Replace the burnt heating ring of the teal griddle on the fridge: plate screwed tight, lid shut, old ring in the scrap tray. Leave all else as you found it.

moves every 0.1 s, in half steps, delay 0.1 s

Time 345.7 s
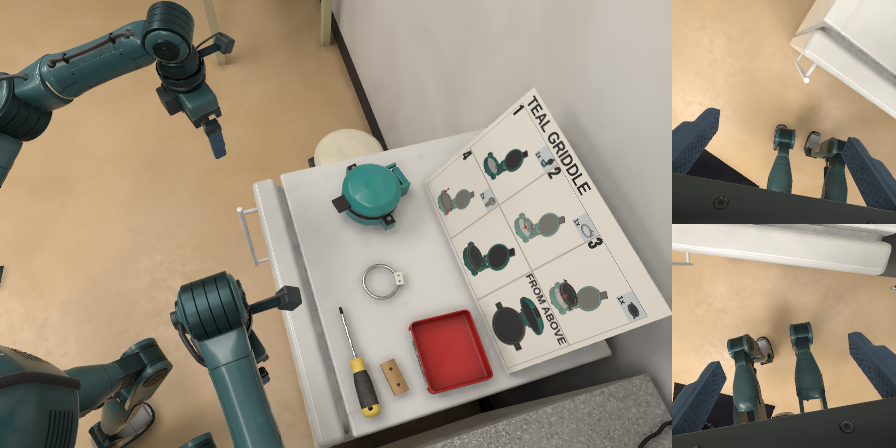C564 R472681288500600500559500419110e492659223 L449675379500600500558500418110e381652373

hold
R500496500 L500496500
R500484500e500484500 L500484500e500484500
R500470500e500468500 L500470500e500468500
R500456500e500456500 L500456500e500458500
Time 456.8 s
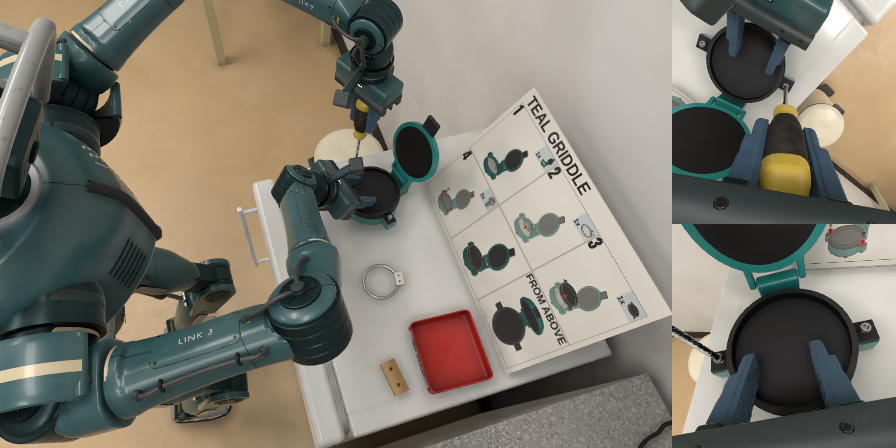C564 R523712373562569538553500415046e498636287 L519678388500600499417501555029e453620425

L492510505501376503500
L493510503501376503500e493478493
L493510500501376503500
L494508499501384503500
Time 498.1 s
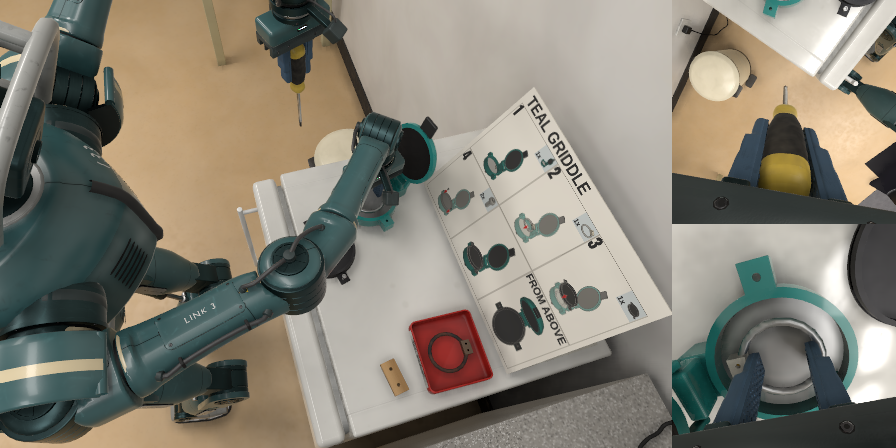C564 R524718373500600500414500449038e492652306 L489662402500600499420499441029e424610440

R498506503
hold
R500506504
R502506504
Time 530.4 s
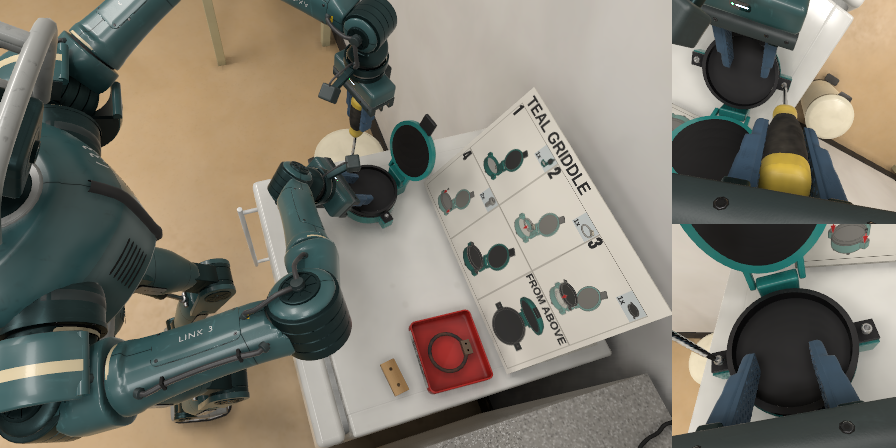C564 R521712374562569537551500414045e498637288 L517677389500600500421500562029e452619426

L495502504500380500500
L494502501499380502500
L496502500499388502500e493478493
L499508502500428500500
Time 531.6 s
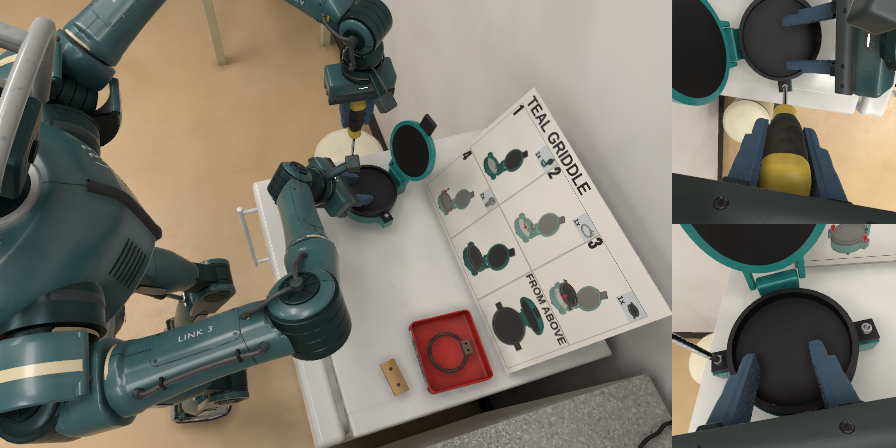C564 R521712374562569537551500414045e498637288 L516678389500600500400500501029e451617425

L509508501502622501500
L507508500500622500500
L507510500499622502500e505516503
L507510497502624501500
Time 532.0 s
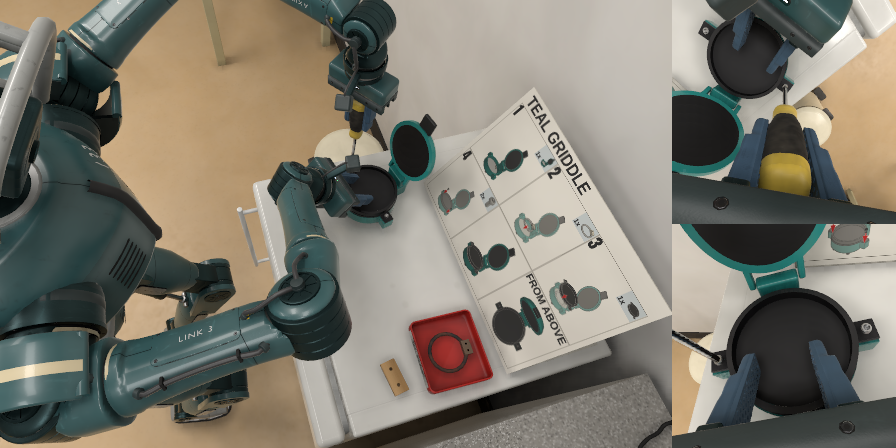C564 R521712374562569537551500414045e498637288 L518678389500600500436500577029e452620426

L505510496502624501500
L502510497502622501500
L501510498502622501500
L499510497502622501500
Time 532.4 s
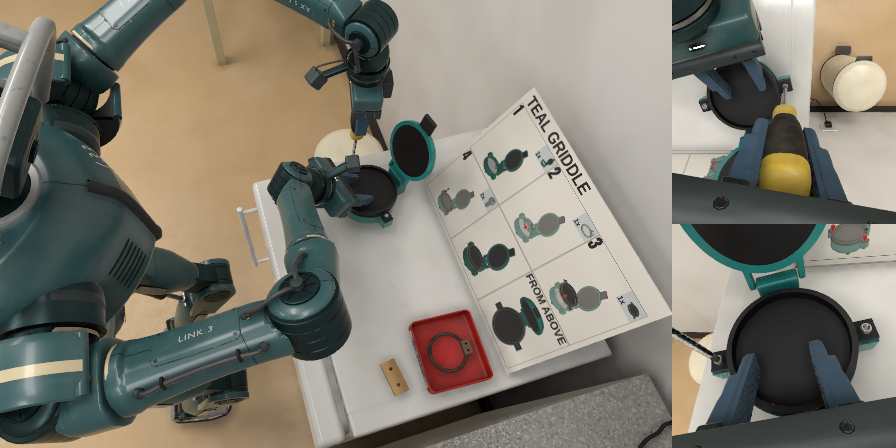C564 R521712374562569537551500414045e498637288 L518678387500600500517500598029e454624427

L498510499502622501500
L497510498502624501500e504510500
L496510500503624502500
L494510501503622502500
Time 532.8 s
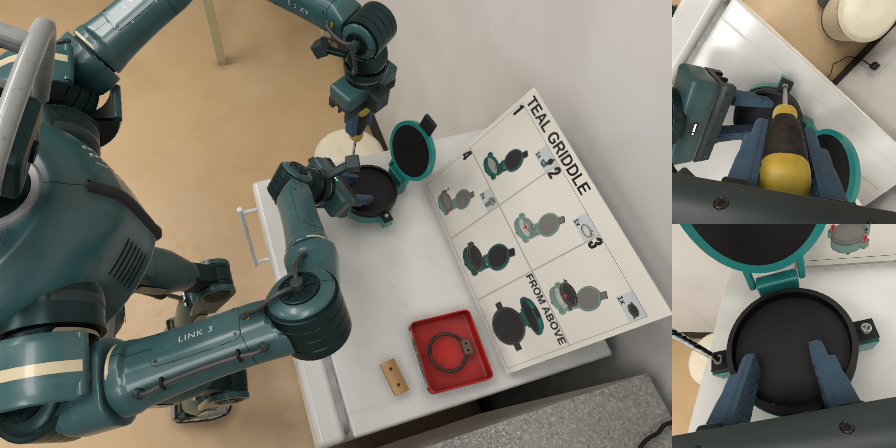C564 R521712374562569537551500414045e498637288 L517678386500600500587500550029e454626427

L495510504502622501500
L495510504502622501500
L496510507502624501500
L496510507503624499500e499508506
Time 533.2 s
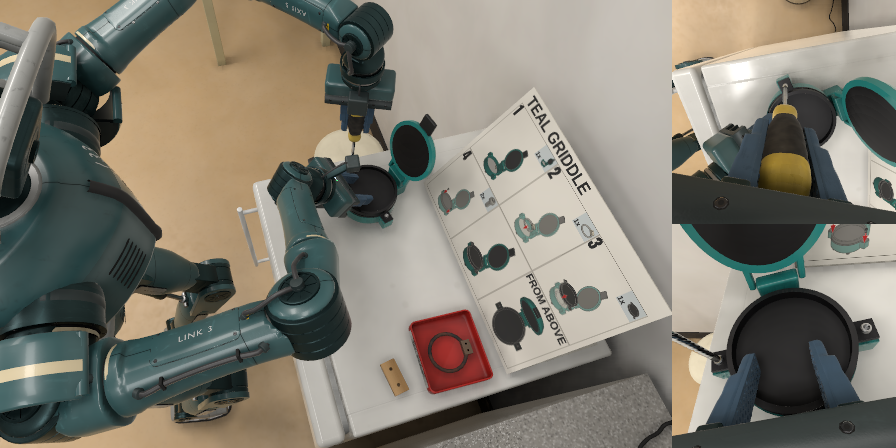C564 R521712374562569537551500414045e498637288 L516678386500600499594500466029e454629429

L497510508503622499500
L497510508503622499500
L499508509502614501500
L502502508502574501500
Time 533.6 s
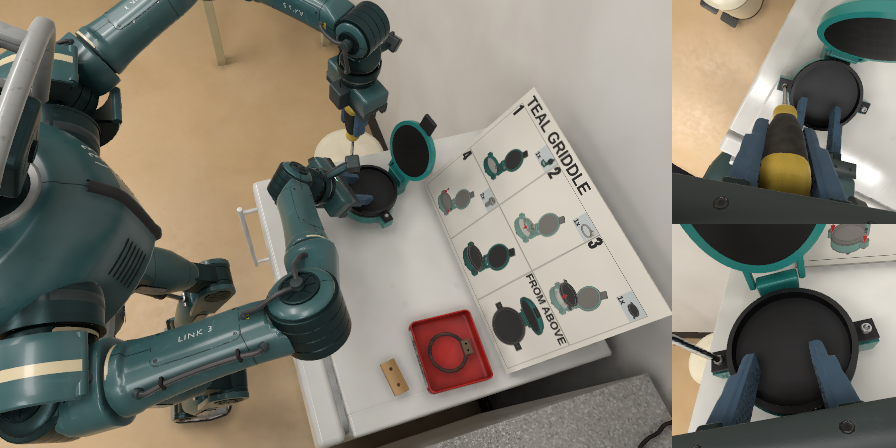C564 R521712374562569537551500414045e498637288 L515678387500600500537500407029e453631430

L502496504502522501500
L504494500502460501500
L504494498502410501500e500484493
L507498497500386500500
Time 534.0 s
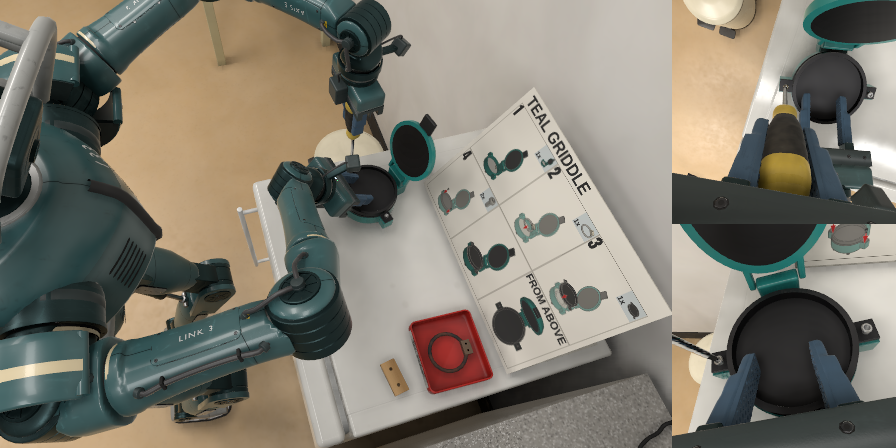C564 R521712374562569537551500414045e498637288 L515677387499600500554501416029e454630429

L508500495500380500500
L509502496498380499500
L508502498498380499500e500486496
L508502503500380500500
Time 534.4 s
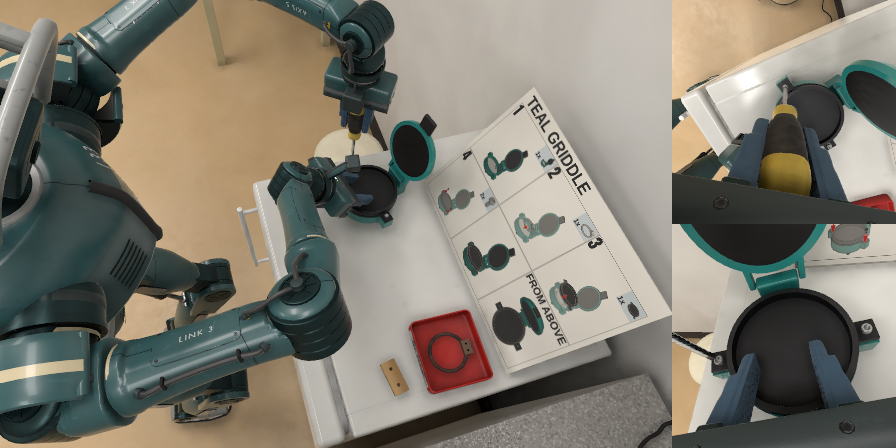C564 R521712374562569537551500414045e498637288 L516677386500600500599500487029e454628428

L508500503500378500500
L508500503500378500500
L507500504500380500500e496484495
L506502506500380500500e499486494
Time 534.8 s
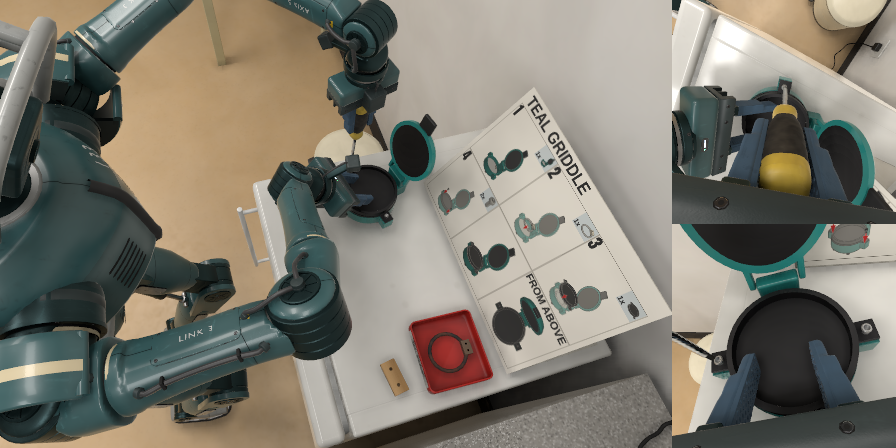C564 R521712374562569537551500414045e498637288 L517677387500600501566500575029e454625427

L507502507500380500500e496484495
L505502508500380500500
L503500507500380500500
L500500507498380499500
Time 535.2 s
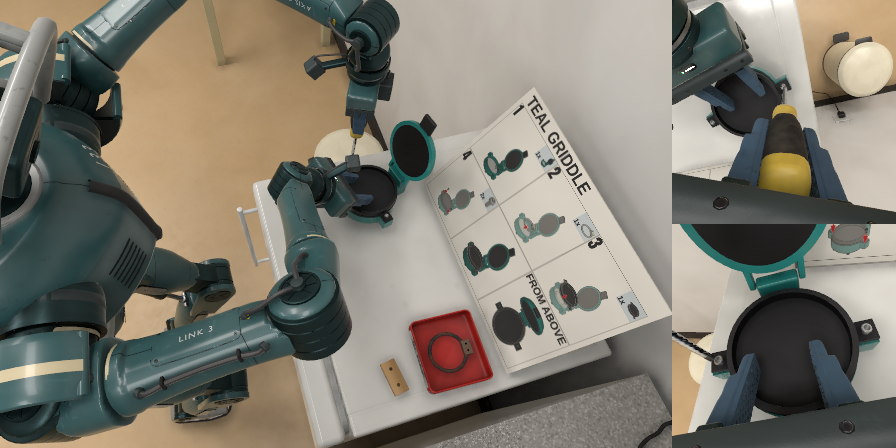C564 R521712374562569537551500414045e498637288 L518677388500600501496499600029e453622426

L500502507500380500500
L497502508500378500500e492480497
L497500505500380500500e491476495
L497500505500380500500
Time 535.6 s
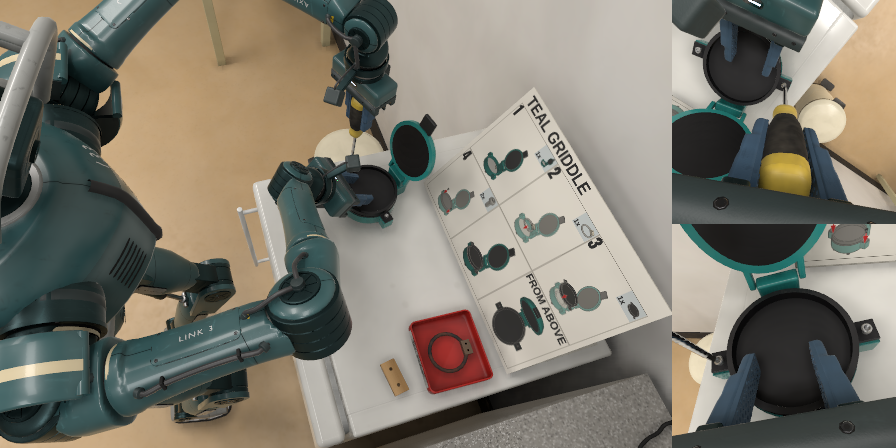C564 R521712374562569537551500414045e498637288 L517677389500600501421500562029e452618426

L496502502499380502500
L496502500497380501500
L496502500500388500500
L497508501500426500500
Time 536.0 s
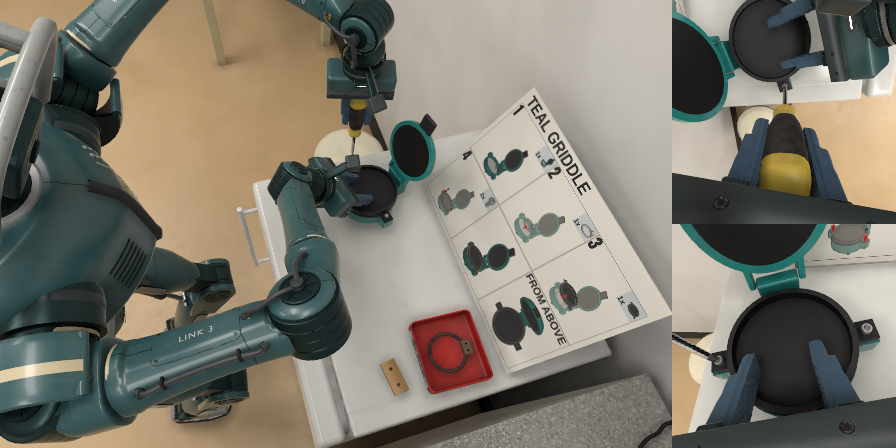C564 R521712374562569537551500414045e498637288 L516677389500600500402500482029e450615425

L502514501
L502514501
hold
hold
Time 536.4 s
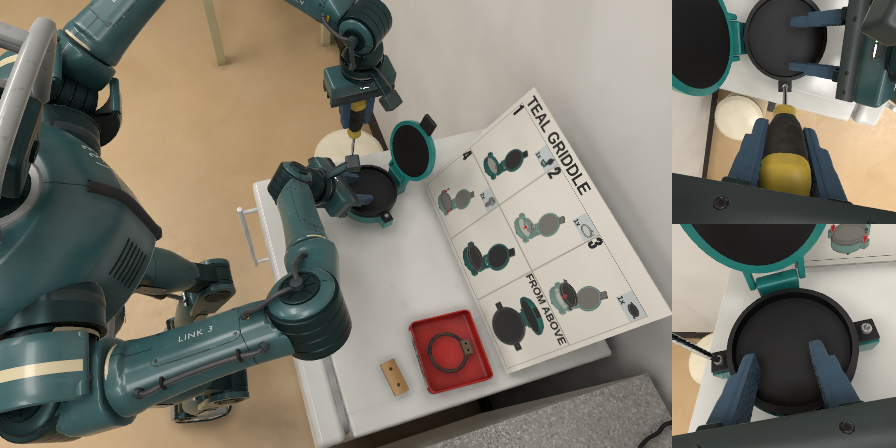C564 R521712374562569537551500414045e498637288 L516678389500600500405500469029e450615425

hold
L505510503500548500500
L508510503500596500500e505514503
L510510504502620501500
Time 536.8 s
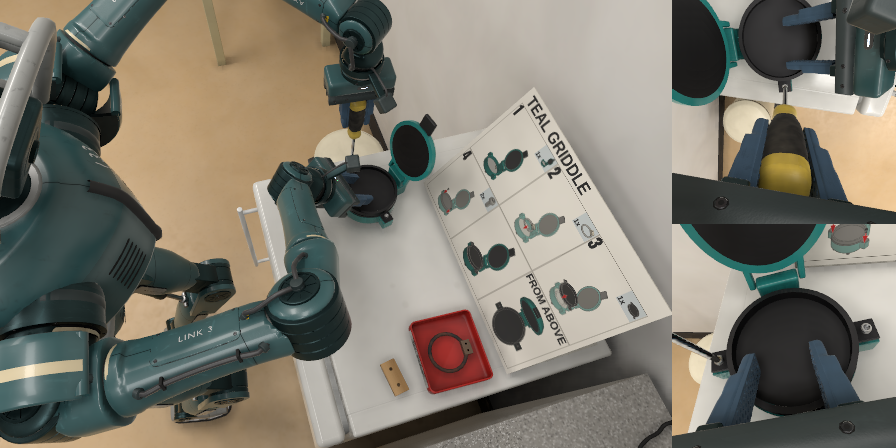C564 R521712374562569537551500414045e498637288 L516678389500600500400500501029e451616425

L509510501502622501500
L507510500502622501500
L506510499502622501500
L506510499502624501500
